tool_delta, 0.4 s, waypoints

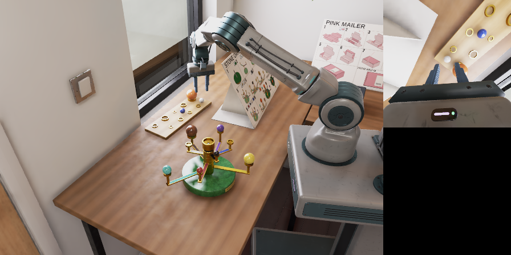R 21 671 1239, 0 100 0, -98 1 -19, 37. Base. Camera 758, -2 58 81, 100 3 0

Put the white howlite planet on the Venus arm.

R500500555500500500500 B500500500
